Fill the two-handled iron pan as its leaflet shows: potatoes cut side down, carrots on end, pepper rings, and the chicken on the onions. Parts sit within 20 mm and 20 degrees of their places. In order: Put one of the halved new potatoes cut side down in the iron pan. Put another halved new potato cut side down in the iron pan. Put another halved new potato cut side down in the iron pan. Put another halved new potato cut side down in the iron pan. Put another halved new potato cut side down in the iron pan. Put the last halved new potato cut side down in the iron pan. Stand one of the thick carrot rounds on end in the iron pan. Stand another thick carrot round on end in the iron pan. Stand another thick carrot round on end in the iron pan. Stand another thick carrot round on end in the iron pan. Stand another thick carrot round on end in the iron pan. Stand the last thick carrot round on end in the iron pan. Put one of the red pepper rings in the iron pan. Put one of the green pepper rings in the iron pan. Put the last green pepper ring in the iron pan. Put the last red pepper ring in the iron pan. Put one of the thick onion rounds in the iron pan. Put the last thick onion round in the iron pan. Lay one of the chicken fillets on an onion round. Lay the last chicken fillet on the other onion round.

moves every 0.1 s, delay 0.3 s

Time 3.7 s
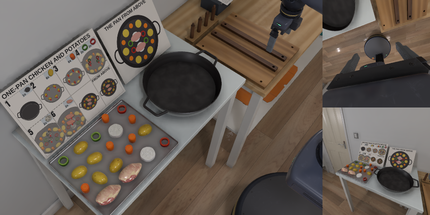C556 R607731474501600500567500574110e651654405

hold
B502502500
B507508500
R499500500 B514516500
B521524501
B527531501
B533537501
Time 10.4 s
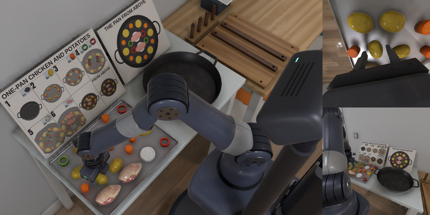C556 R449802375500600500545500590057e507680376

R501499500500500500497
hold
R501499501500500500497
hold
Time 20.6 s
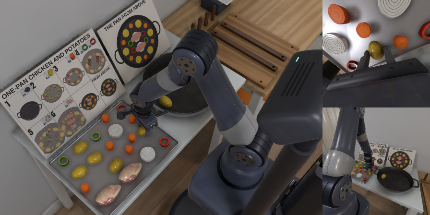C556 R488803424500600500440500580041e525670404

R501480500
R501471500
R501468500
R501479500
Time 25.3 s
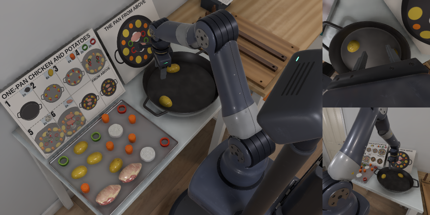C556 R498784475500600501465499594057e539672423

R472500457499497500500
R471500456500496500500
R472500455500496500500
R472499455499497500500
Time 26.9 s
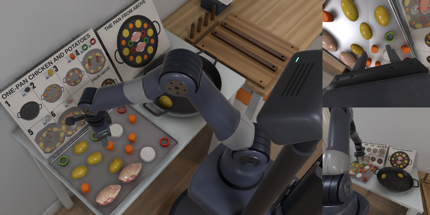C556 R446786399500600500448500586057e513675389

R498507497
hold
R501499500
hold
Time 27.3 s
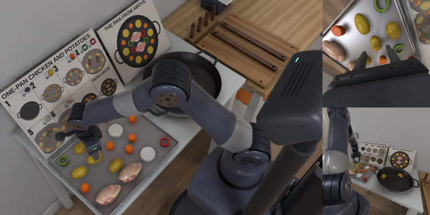C556 R443790394501600501448500585057e509679386

hold
hold
hold
R502499501
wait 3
R501507500
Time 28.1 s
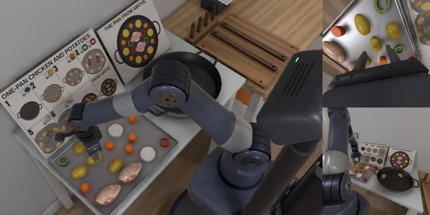C556 R443790394500600500448500585057e509679386

R500516500
R500522500
R501524500
R501519500500500501500
R501511500
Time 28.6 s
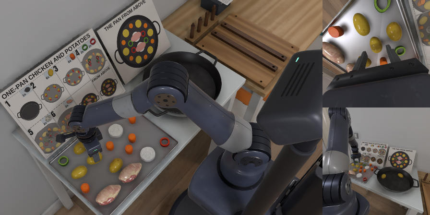C556 R443795394500600500448500585057e506682386

hold
hold
R502500500500500500497
hold
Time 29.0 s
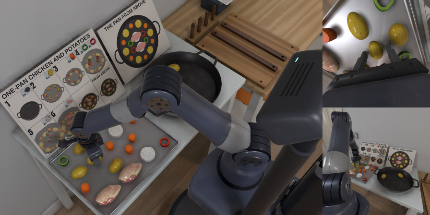C556 R443802394500600501448499585057e503685386

R501499500500500500497
hold
R501499501500500500497
hold
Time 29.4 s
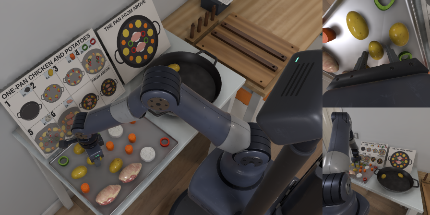C556 R443803394500600501448500585051e503685386

R501499500500500500497
hold
R501499500500500500497
hold
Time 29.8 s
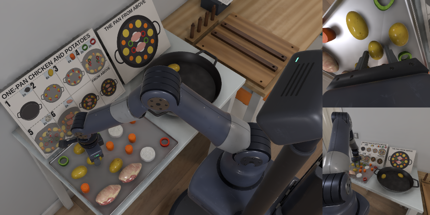C556 R443802394500600501448500585045e503685386

R501499500499500501497
hold
R501498500500500500497
R502490500
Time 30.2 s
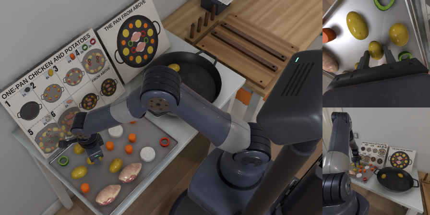C556 R443802394500600500448500585041e503685386

R501480500500500500497
R501471501
R501468501500500500497
R502478500
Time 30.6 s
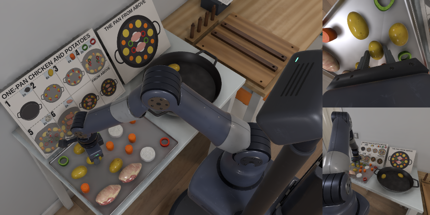C556 R443800394500600500448500585041e505682386

hold
hold
hold
R506491504
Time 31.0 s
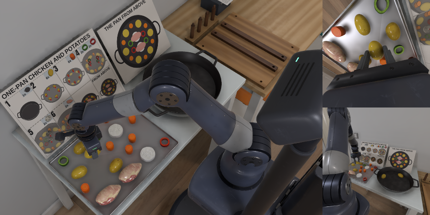C556 R443789394500600500448500585041e509678386

R514484509500501500500
R528483518500502500500
R540486526500503500500
R545491530500504500500
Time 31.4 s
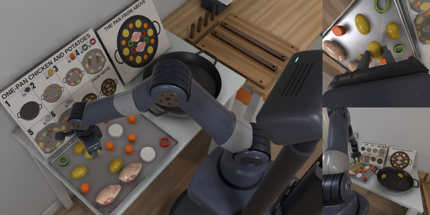C556 R444787395500600500448500585041e512676386

R547495531500504500500
R547498530500504500500
R547499530500504500500
R548500531500504500500
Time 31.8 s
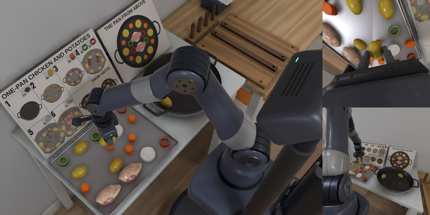C556 R464782408500600500453500588041e525667391

R548500531501504499500
R547499531501504499500
R547499532500504500500
R547500531500504500500
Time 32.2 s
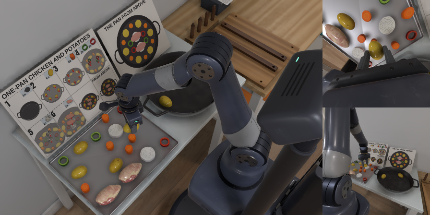C556 R482782419499600499457500591041e537661396

R548500531501504499500
R547500531501504499500
R547500532501504499500
R546502531500504499500
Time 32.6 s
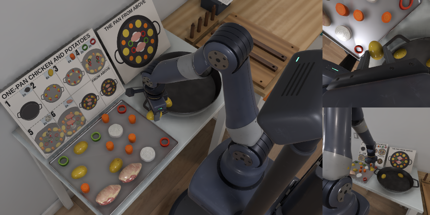C556 R505782434499600500464500593041e547658400

R546506531500504500500
R539519527
R531531521501501499497
R517536512
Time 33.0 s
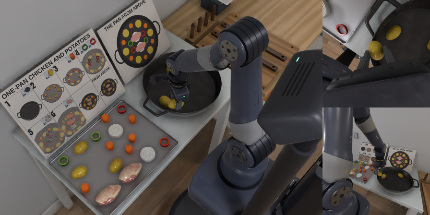C556 R526784447499600499470500595041e555658405

R506534505
R501525501
R500515500501500500509
R500507500
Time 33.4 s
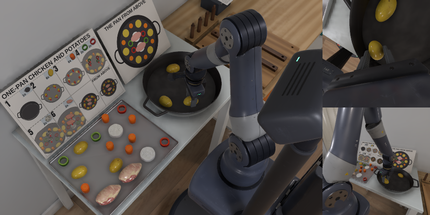C556 R534796453499600500470500596041e552664419

hold
hold
hold
hold
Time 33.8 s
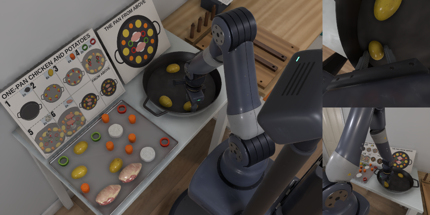C556 R534802453500600500470500596050e550666422

hold
hold
R499500499
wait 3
R501490500
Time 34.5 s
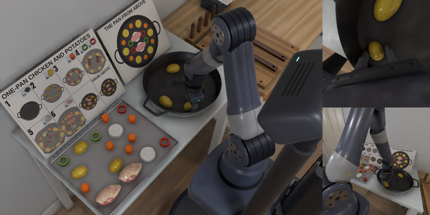C556 R534802453500600500470499596050e550666422

R500478499
R495467494499501500500
R488460488499503500525
R478467478500507500500
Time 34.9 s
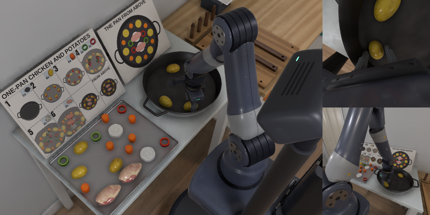C556 R534796452500600500471500596050e552664418

R468481469500510500500
R463492465499512500500
R462498464499514500500
R462500463499514500500
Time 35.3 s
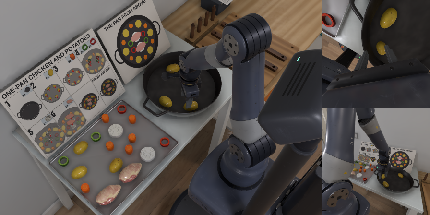C556 R524784444500600501480499598050e554657403

R462501462499514501500
R461501463499514501500
R461500464500514500500
R461500462500514500500
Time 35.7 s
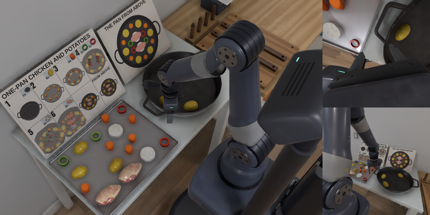C556 R506784426500600500503500600075e548657397

R461501462499514501500
R462501464499514501500
R462501463499514501500
R462502463499514501500
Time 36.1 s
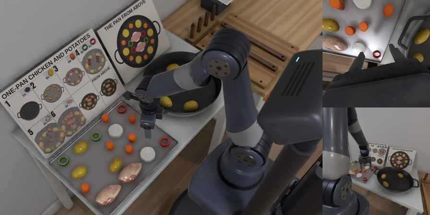C556 R488784411500600501524499597075e540659392

R462504464499513500500
R464508466499512500500
R469511470499510501500
R480513480499506501500
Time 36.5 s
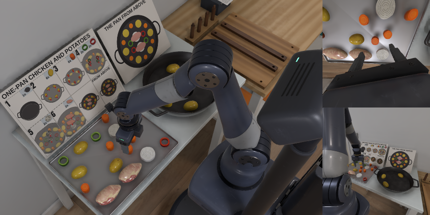C556 R471785395501600501543499590075e529663386

R490513490500503501500
R497508497
R500502499
R501500500499500500500
